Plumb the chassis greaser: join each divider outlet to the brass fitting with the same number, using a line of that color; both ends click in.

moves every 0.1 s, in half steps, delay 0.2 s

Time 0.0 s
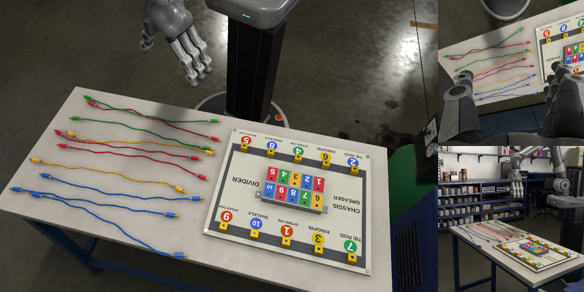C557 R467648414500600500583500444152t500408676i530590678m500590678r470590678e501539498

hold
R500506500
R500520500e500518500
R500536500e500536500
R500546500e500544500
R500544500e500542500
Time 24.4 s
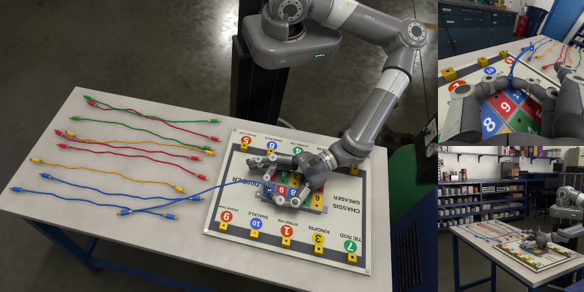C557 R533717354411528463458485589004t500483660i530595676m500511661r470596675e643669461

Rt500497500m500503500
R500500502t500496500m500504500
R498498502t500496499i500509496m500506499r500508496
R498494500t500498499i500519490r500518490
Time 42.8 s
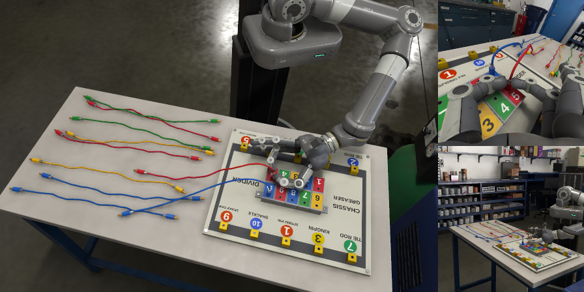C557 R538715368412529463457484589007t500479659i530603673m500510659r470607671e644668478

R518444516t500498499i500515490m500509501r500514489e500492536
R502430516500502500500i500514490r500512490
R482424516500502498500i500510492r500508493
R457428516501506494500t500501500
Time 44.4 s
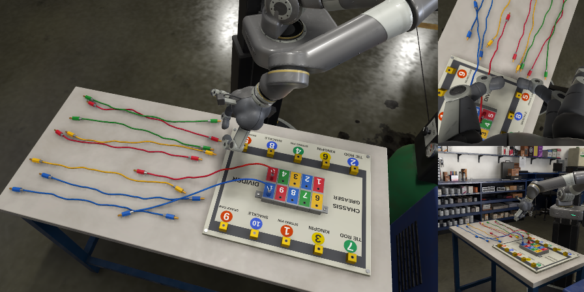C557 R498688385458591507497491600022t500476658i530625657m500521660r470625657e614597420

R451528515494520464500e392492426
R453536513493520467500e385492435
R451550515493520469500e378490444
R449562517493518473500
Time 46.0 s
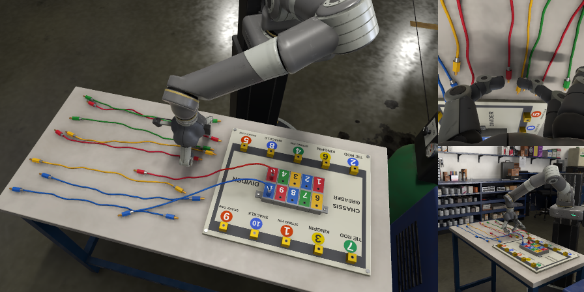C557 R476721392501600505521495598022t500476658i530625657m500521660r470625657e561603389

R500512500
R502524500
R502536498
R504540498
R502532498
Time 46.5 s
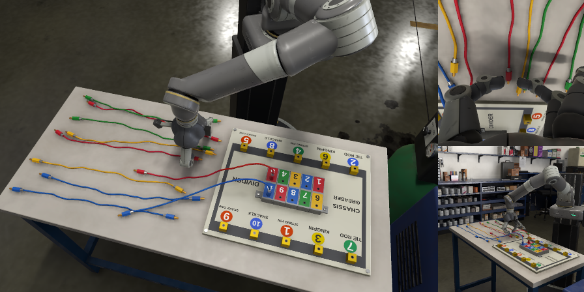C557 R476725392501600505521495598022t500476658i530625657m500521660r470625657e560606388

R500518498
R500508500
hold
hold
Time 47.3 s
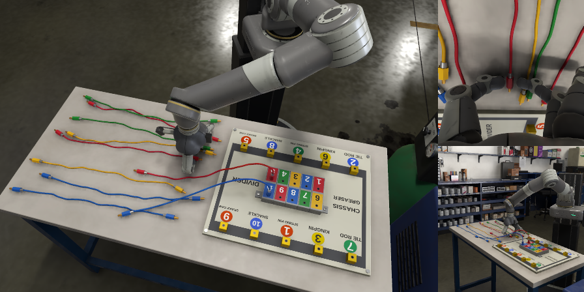C557 R477731392501600505521495598016t500479658i530625657m500518660r470625657e559609387

Rt500503500
Rt500503500m500495500
Rt500504499m500495500
Rt500501499m500495500
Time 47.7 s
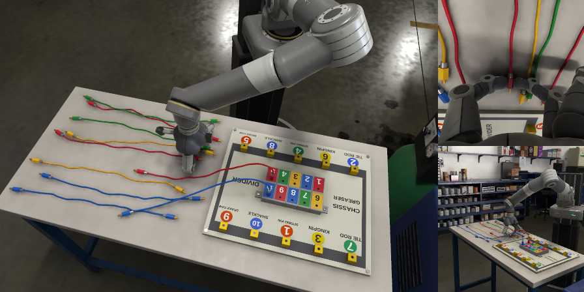C557 R477731392501600505521495598007t500483658i530625657m500513660r470625657e559609387

Ri500499501m500498499
Rt500502498i500496504m500496497r500497503
R500500500i500494505r500495504
R500494500t500504499i500494505m500495498r500494505
R500486500i500496503m500495498r500495504
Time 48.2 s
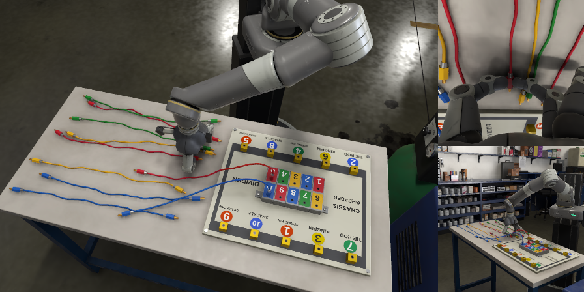C557 R477731392501600505521495598006t500483657i530623658m500512660r470624658e559609387

R500478500i500498501m500494497r500492506
R500472500t500504498i500499501m500493496r500492506
R500474500t500505498i500499500m500492496r500492506
R500478502t500505497i500500499m500491495r500492505
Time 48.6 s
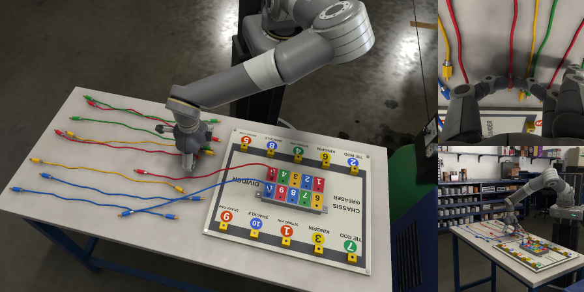C557 R477727392501600505521495598005t500484658i530612668m500512660r470614666e560606388

R500486500t500506497i500499501m500490495r500493504
R500496500i500492505m500490494r500494504
Ri500492505r500493504
Ri500497502r500493504
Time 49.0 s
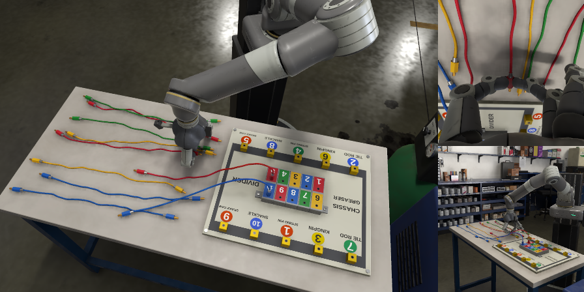C557 R477723392501600505521495598005t500484658i530612668m500512660r470606671e561604389

R500498500t500508496m500487493r500497501
R500486500i500510493m500486492
R502468500t500509495i500509494m500485491r500503498
R508444499503502508500i500508494r500504498
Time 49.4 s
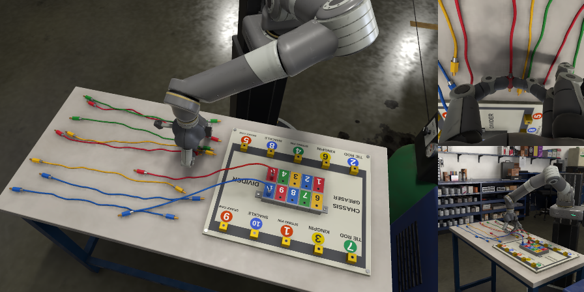C557 R477723392501600505521495598005t500484658i530604673m500512660r470600674e561603389

R516426500506504518500m500484490r500504498
R528422497511504525500t500510495
R534422497513504529500t500510494m500483489e620504538
R538426494515504533500e629524543
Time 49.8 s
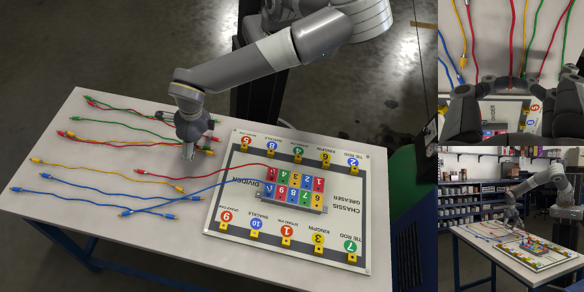C557 R480708392490599509524493597004t500484658i530608670m500512660r470604672e577599395

R545438491518502536500t500511494m500481488r500499500
R553446489518502538500
R561452486520502540500t500512493i500505497m500480487r500498501
R573460483523500546500
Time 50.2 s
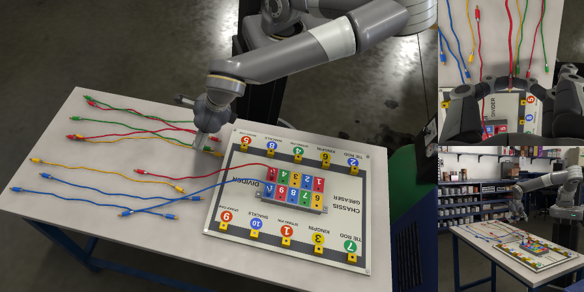C557 R488694391468593519528490596004t500484658i530607671m500512660r470604672e605608405

R584466477525500550500t500513492i500504497m500479486r500498501
R597478470527500552500
R603492465530500553500t500514492i500501499m500478485r500497502
R611500463531498551500m500477484r500497502
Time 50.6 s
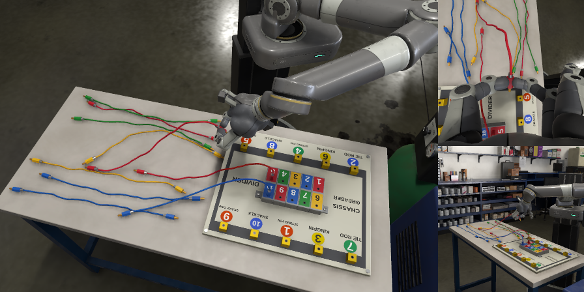C557 R504685387439572533533485593004t500484658i530609670m500512660r470602673e630635422

R617500462531498549500
R612502458526498542500t500515491i500503498m500476483r500497501
R600504452519498532500m500475482r500497501
R575510442514500521500
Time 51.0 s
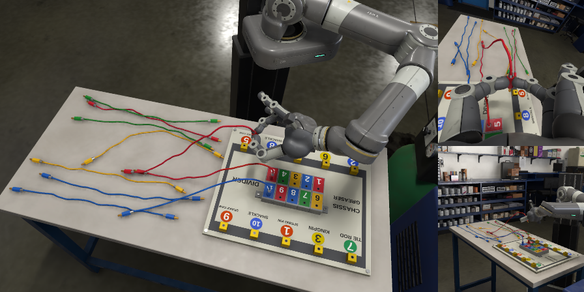C557 R531683377416533544538478590004t500484658i530606672m500512660r470599675e636657434

R545516431507502509500
R514528424t500515490i500502499r500498501
R490542425
R481556436
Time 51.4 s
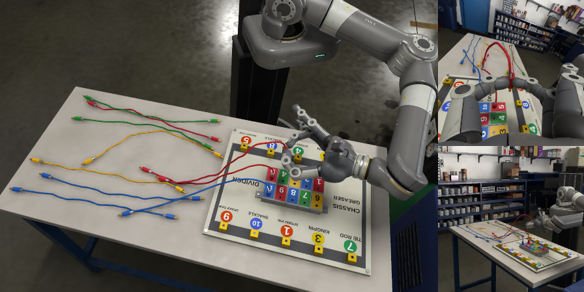C557 R543686363413521545540476588004t500484658i530607671m500512660r470596675e631661426

R483564455
R489566475
R493566489
R496560496
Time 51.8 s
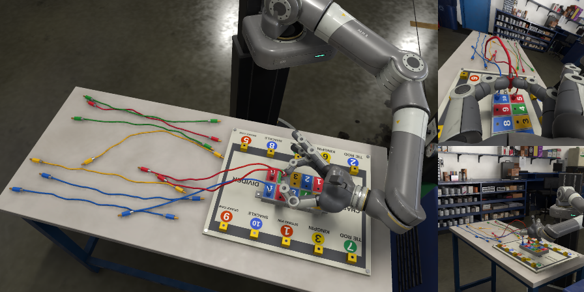C557 R540697353414521546541476588004t500485658i530608670m500512660r470595676e622666415

R498548500
R500536500
R500524500
R500514500
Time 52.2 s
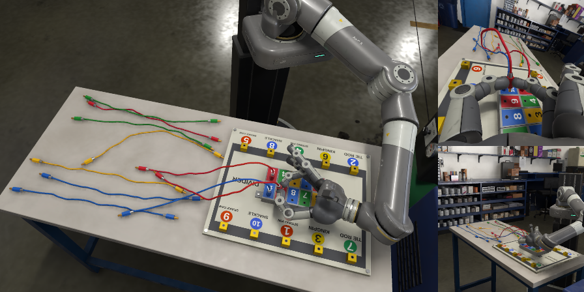C557 R540709352414521546541476588004t500485658i530608670m500512660r470595676e619672414

R500506500
hold
hold
hold
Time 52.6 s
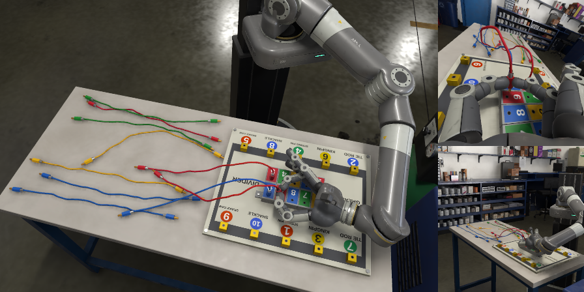C557 R540712352414521545540476588004t500485658i530608670m500512660r470595676e619673414

hold
hold
hold
hold
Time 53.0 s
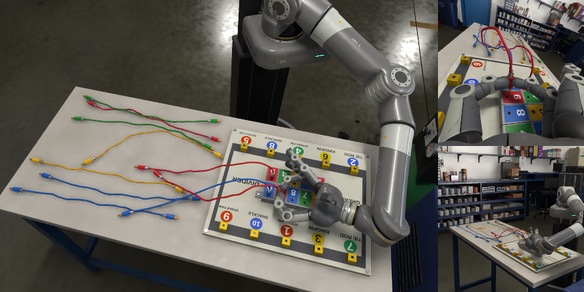C557 R540712352414522545540476588004t500485658i530608670m500512660r470595676e619673414

R502508498
R503516494
R504518496
R502514500t500515491m500474481
R500512502
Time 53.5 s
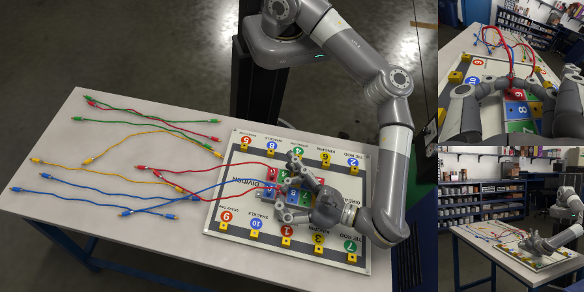C557 R540714351414521545540476588004t500485658i530608670m500512660r470595676e618674413

R502510500
R504508502
R506504503
R510504503
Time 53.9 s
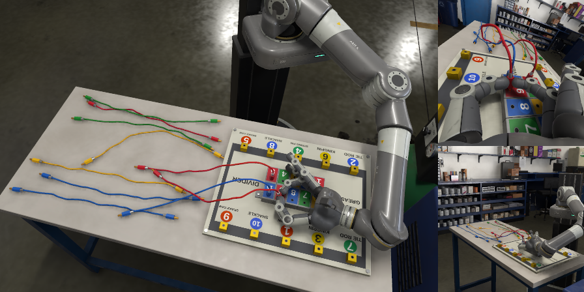C557 R541717351413521545540476588004t500484658i530608670m500512660r470595676e617675413

R512504503
R515506505
R515508505
hold
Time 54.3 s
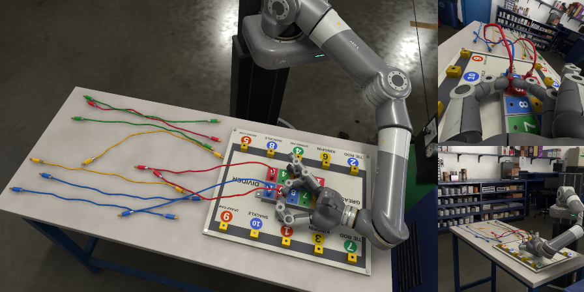C557 R542717352413521545540477588004t500483660i530608670m500511660r470595676e618675414

R508506501t500518488m500476482
hold
hold
hold
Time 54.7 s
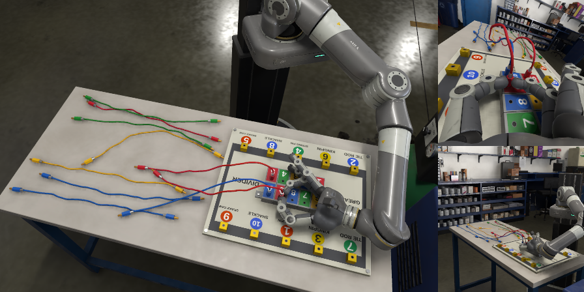C557 R543718352413521545541477588005t500483660i530608670m500511660r470595676e617675414

hold
R504504502
hold
hold
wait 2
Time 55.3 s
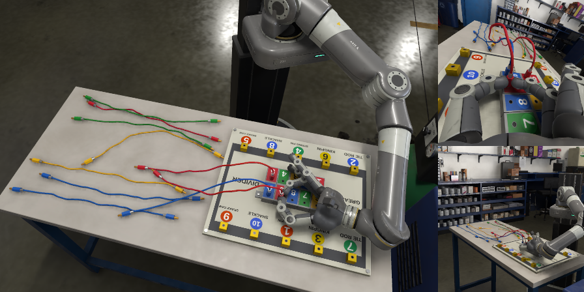C557 R542718352413521545540477588005t500483660i530608670m500511660r470595676e617675414

hold
R504502502t500511493m500485491
R502500502t500502499m500497499
Rt500499500m500501500
Rt500497500m500503500
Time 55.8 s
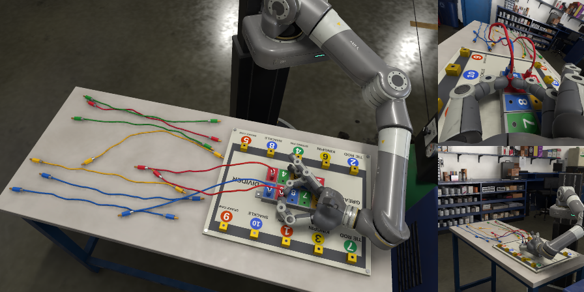C557 R542718352413521545540477588005t500482660i530608670m500511660r470595676e618675414

Rt500496500m500504500
R500498502t500495499i500503498m500506499r500505497
R498492502t500498499i500509493m500504500r500516491
R498488502t500501498i500512491r500520488
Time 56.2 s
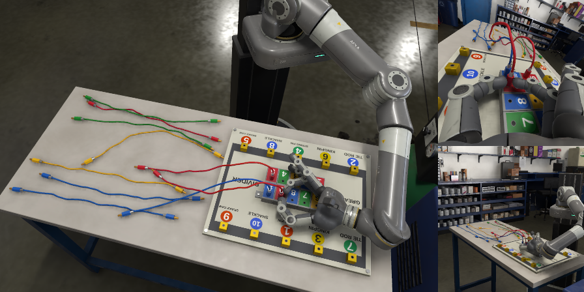C557 R543717352413522545540476588014t500478660i530610669m500516660r470597675e618675414

R496484502m500501500r500519488
R496482502t500507499i500511490m500496500r500517488
R496484502m500495500
R496488502m500495500
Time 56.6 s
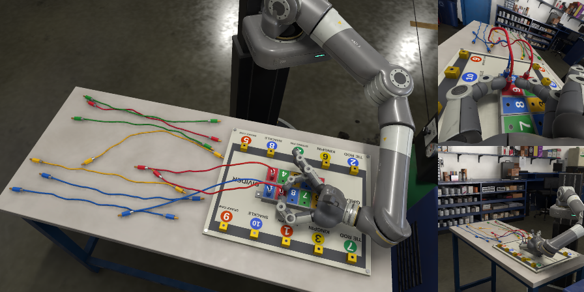C557 R542714353414522545540476588011t500481658i530620661m500515660r470621660e619673415

Rt500499499m500495500
Rm500495500
Rm500495500
R500502500t500504498m500496497
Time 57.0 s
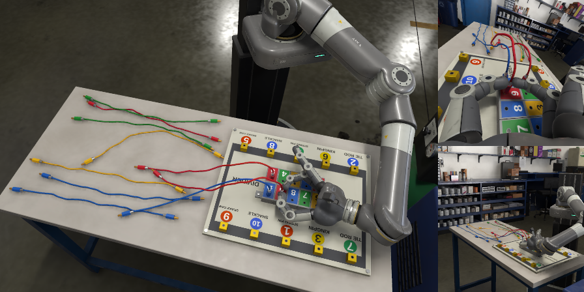C557 R542713353414522545540476588005t500482658i530619662m500510660r470625657e620673415

R502508500t500509496i500501499m500491494r500496504
R504512500t500511495i500497503m500489493r500491508
R504516500t500511495i500494505m500488493
R504520502t500512493i500494505m500485491r500492506
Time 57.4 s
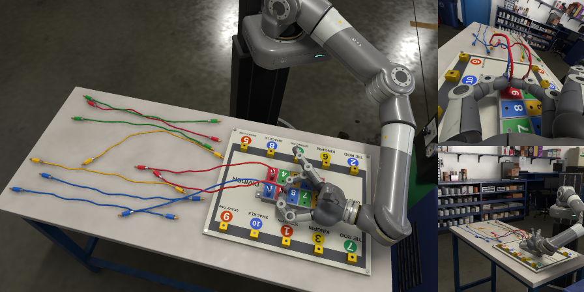C557 R542714353413521545540477588002t500483658i530616664m500508658r470620662e619673415

R502524502t500514492i500494504m500483490r500492506
R504522502t500515491i500495503m500480488r500492506
R504522504t500517489i500496503m500478486r500492505
R503522506t500517489i500494504m500477485r500495503
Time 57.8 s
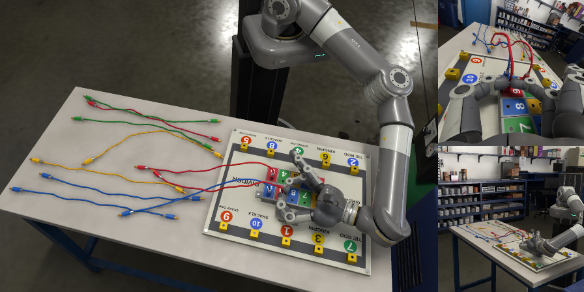C557 R542715353413521545540477589001t500484659i530610669m500508658r470612668e619674415

R502522504r500498501
R500522500i500499501r500496502
Rt500517489i500500499m500476485r500495503
hold
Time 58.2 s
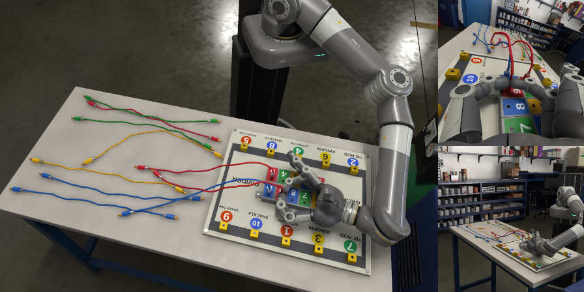C557 R542715352413521545540478589001t500485659i530605672m500509658r470606671e619674415

Ri500499500r500496502
Ri500495503r500498501
Ri500493503m500476485r500499500
R502520502t500511492i500501499m500484490r500506496
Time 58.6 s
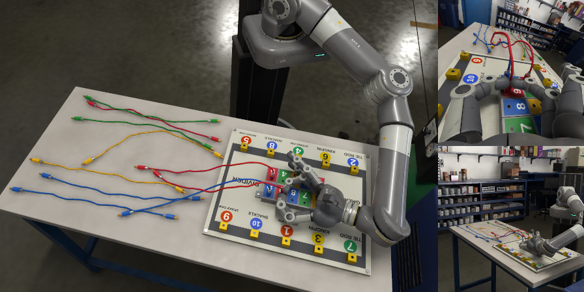C557 R542715352413521545540478589001t500485659i530603673m500509658r470600674e619674415

R502518502t500500497i500515491m500500498r500515491
R502512502t500492499i500520487m500511501r500520486
R506506499t500491500i500519486m500513502r500519486
R516492496t500491500i500510491m500513503
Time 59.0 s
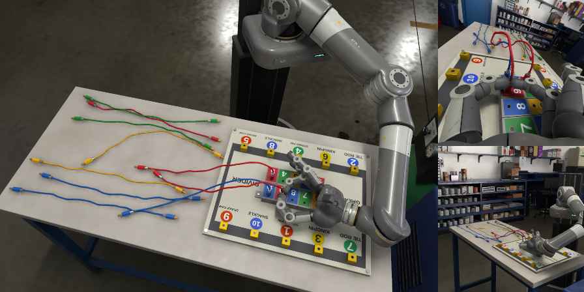C557 R542716352413522545540477589005t500483658i530613667m500512658r470614666e619674415

R521474492t500495500i500507494m500506501r500508493
R523460492t500499500r500503497
R519444494m500499500r500501499
R505430506r500501499
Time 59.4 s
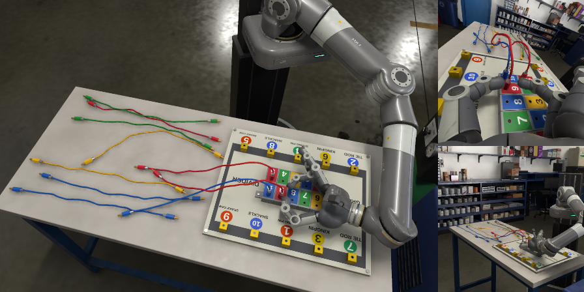C557 R546709351413522545540476588024t500475658i530625657m500523660r470623658e620671414

R486422520
R461428536498504496500
R445436548493506491500
R430450559486510481500
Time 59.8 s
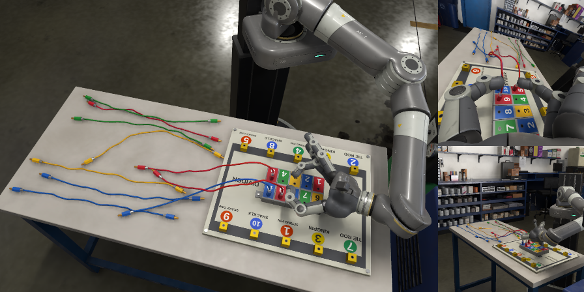C557 R543695355414524546541476588022t500476658i530625657m500522660r470623658e625662418

R422466566479514470500
R420476568472520459500
R418484569465522451500
R416490569459522450500
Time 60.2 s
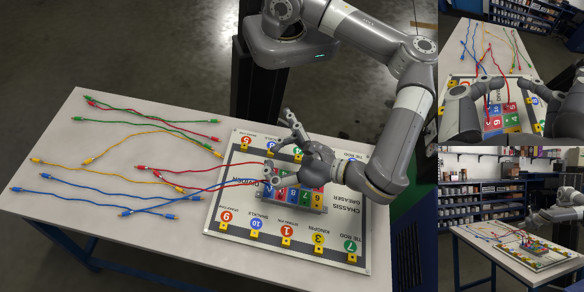C557 R525686371431554549546481587022t500476658i530625657m500522660r470623658e629648419

R419496571457522448500
R419502571457520448500e439382458
R420512568457518450500
R426528566457516454500
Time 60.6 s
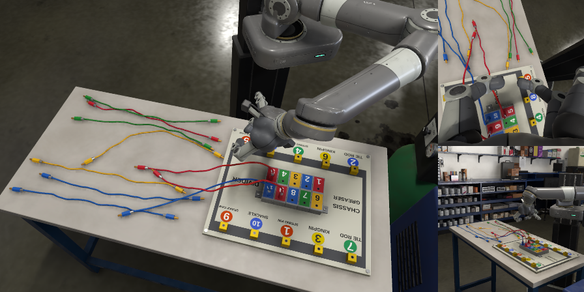C557 R507687386467589533554489583022t500476658i530625657m500522660r470623658e619623412

R432540561460514460500
R441556552467512467500
R448572545475508476500
R458580538485506487500
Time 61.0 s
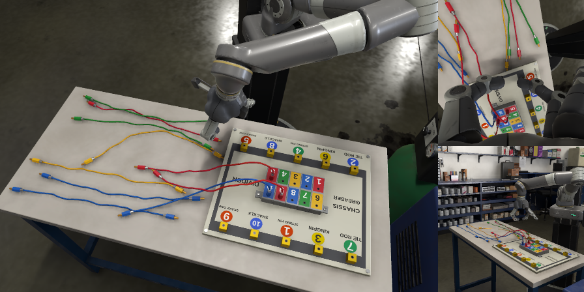C557 R495696397495599510560495580022t500476658i530625657m500522660r470623658e593601401

R469580529493504495500
R480574518
R489562509
R495542507
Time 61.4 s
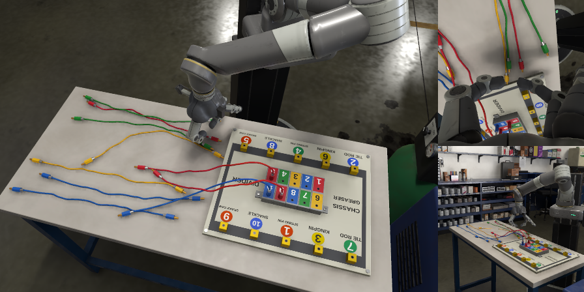C557 R488714404503600503562496578022t500476658i530625657m500522660r470623658e575604392

R496526504
R498514502
R500506500498500500500
hold
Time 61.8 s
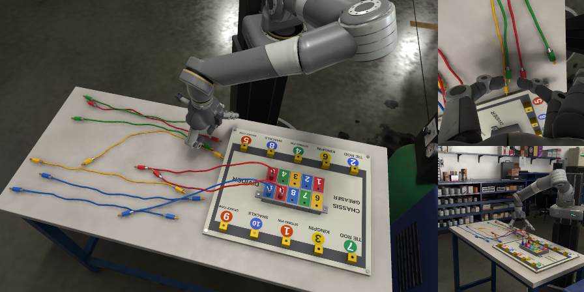C557 R487721405502600503562496579022t500476658i530625657m500522660r470623658e573609389

hold
hold
R500512496498494502500
R499526492496488502500
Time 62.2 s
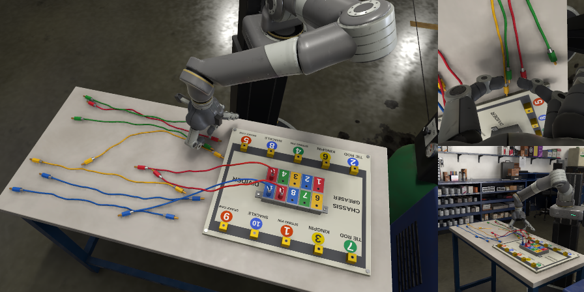C557 R487721405502600503562497579022t500476658i530625657m500522660r470623658e573608389

R499536494498488502500
R500538496498492502500
R504528504498496502500
R509514513
